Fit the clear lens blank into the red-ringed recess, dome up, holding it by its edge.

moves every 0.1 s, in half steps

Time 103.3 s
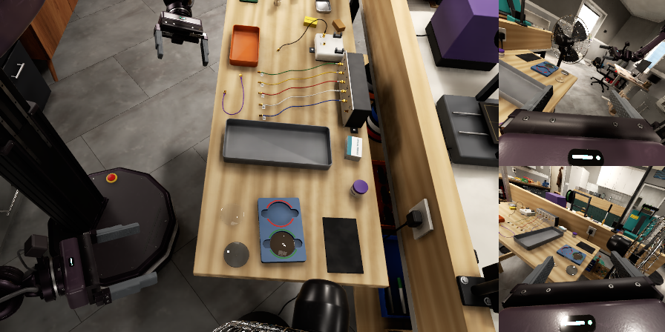C560 R467655293590523537543464417110e373573247 L470667421516514402408465480110e414587500

R498498501 L498498501500500500472
R488490503 L504496486510502497500
R474476505 L512494463525504493500
R462462507 L519488438535506490500
R455454509 L528480417536506489500
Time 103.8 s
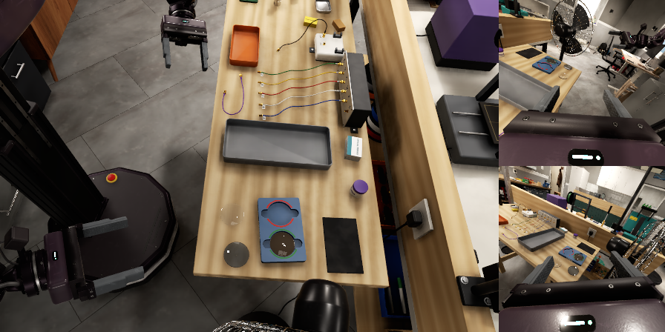C560 R461649294590524537543464417110e373567246 L474665411513532406406475478082e417583501

R455456509 L533476407536504489500
R465464508 L533476405536504489500
R476478505 L533476407536506489500
L536476408536506489500
L536476408537506491500
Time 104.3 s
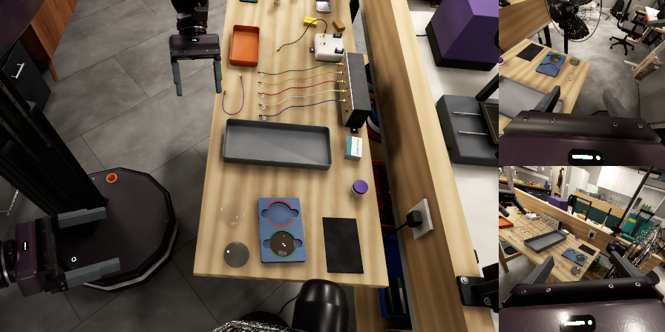C560 R454643295590524537543464417110e373558246 L484659385514561422403492477082e425594495

L534474409537506491500
L536474408536506489500
R499498502 L536474410536506489500
L536472410536504489500
L536470410536504489500
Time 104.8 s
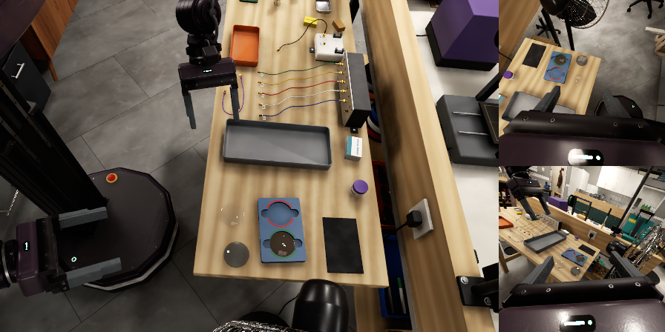C560 R455643295590523537543464417110e373558246 L495652359517583446402508482082e452612467

L534470411536506489500e620466354
L534470411536508489500e617424358
L533472426536506487500e592408367
L522476448534506488500e568400384
L514486475525504493500e543418425
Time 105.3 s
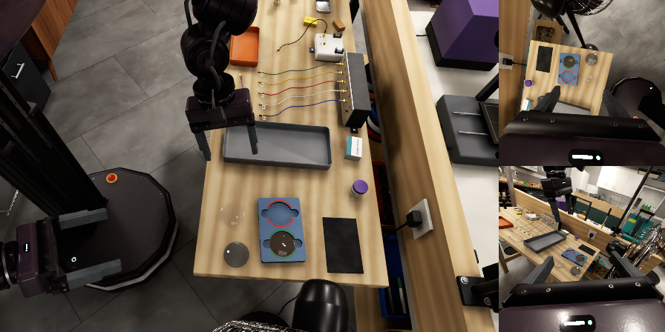C560 R455643295590523537543464417110e373558246 L503646338523594475403522493082e479593430

L507492496e517458466
hold
hold
L497498503
hold
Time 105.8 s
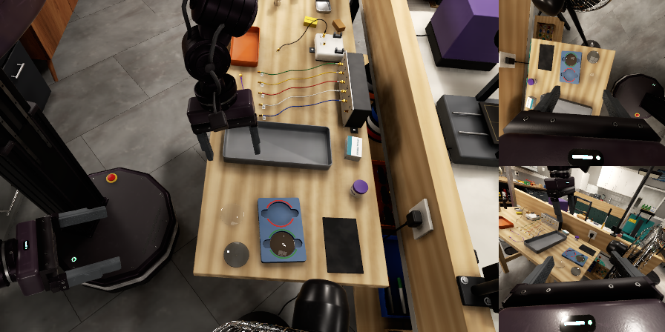C560 R454643296590523537543464417110e373558246 L504645339523594477403523494082e481588427

hold
R496498499
hold
hold
hold
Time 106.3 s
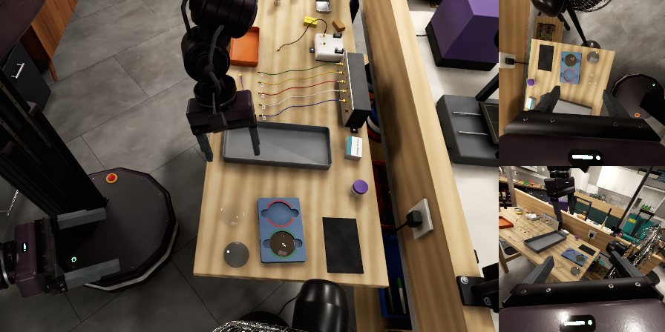C560 R454643295590523537543464417110e373558246 L504645338523594477403523494082e481588427

R499502504 L499502504
R499508502e500512500 L499508502e501510496
R498518501e500520500 L499518502e501520496
R499526502e500528500 L497526503e501528496
R499534502e500536500 L499534502e499536496
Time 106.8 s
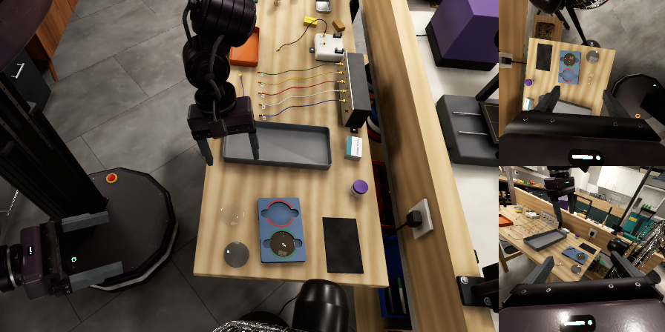C560 R454648295590523537543464417110e373562246 L504651338523594477403523494082e481592427

R497542503e500546500 L499542502e499542496
R497548503e498552501 L499550502e499544498
R499550502e498554501 L497552503e499546498
R499546502e500550500 L497546503e499546498
R499542502e502544499 L499540502e499544496
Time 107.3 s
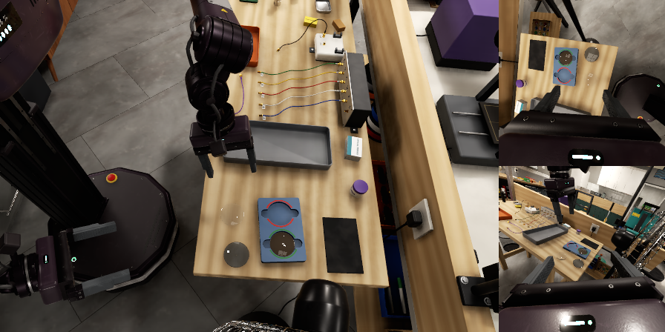C560 R454662295590523537543464417110e373575246 L504664338523594477403523494082e481605427

R499540502e500544500 L499538502e499542496
R499538502e500540500 L499536502e501538496
R499538502e500540500 L499538502e501538496
R497536503e500540500 L499538502e501538496
R499538502e500542500 L497538503e499540496
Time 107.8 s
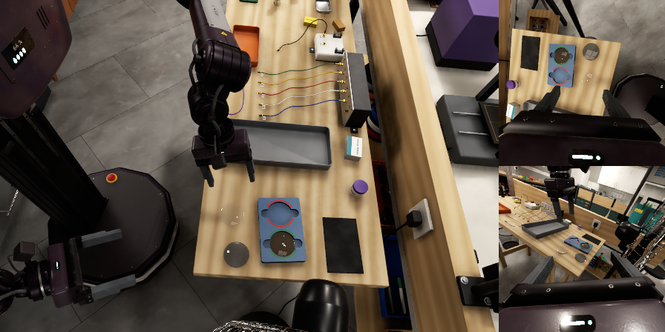C560 R454673295590523537543464417110e373587246 L504676338523594477403523494082e481616427

R499538502e500540500 L497536503e499538496
R499536502e500538500 L499536502e501536496
R499536502e500540500 L499538502e501538496
R499540502e500542500 L499540502e499542496
R499538502e500540500 L499536502e499540496
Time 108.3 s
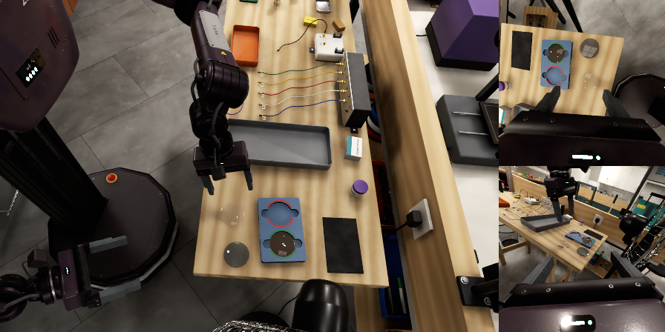C560 R454684295590523537543464417110e373598246 L504687338523594477403522494082e481627427

R499536502e500538500 L499536502e501536498
R497536503e500538500 L499536502e501538498
R497538503e500540500 L499538502e501540496
R499540502e500544500 L497540503e499542496
R501538502e500540500 L499538502e499540496
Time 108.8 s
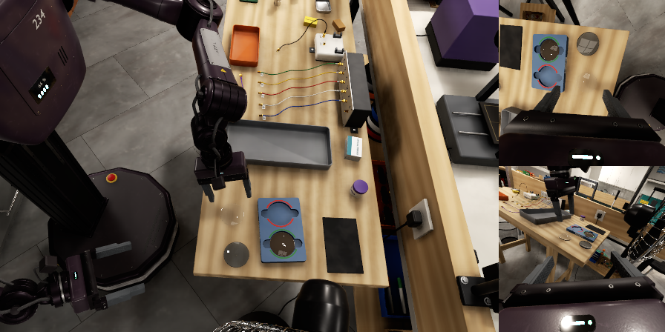C560 R454695295590523537543464417110e373609246 L504698338523594477403522494082e481638427

R499536502e500540500 L499538502e499538496
R498534501e500538500 L499536502e501536496
R498530501e502534499 L499530502e501536496
R499522502e502526499 L499522502e503532495
R497516503 L496514501e503518495
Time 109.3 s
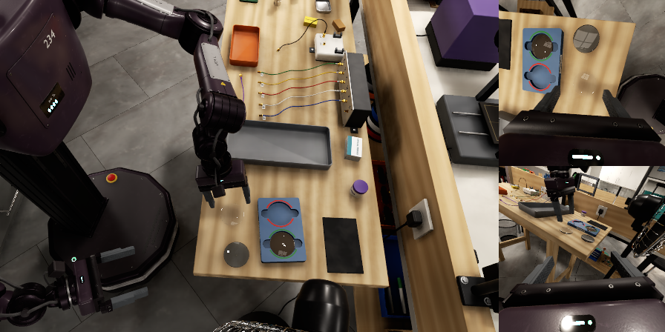C560 R454704295590523537543464417110e373618246 L504706338523594477403523494082e481648427

Le501506496
R499500502 L499500502
hold
hold
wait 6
L497498503
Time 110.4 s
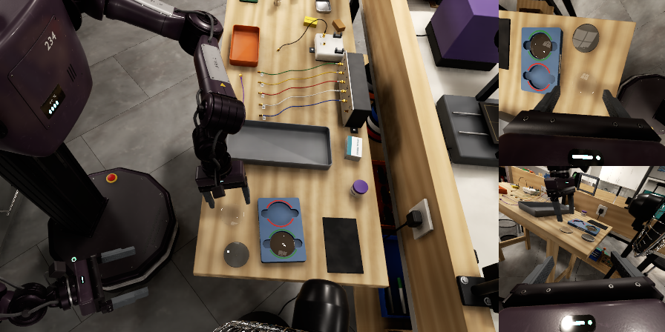C560 R454704295590523537543464417110e373619246 L504707338523594477403523494082e481649427

hold
L497498505
hold
hold
L503520495501500512500e502492487
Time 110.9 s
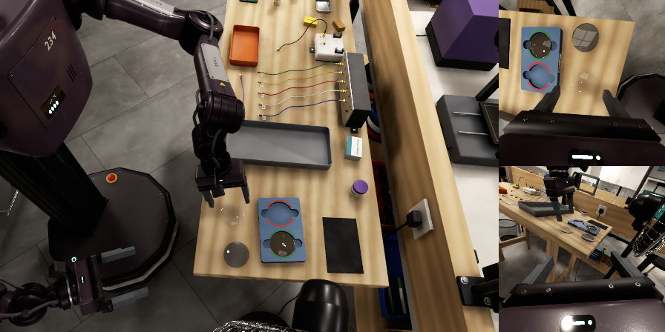C560 R454704295590523537543464417110e373619246 L503706339523594477403523494082e481649427

L508542491503502524500e505484474
L510548491504502528500e504480465
L507546494504502528500e501484462
L501536498501502516500e499494475
L499526502e501496489
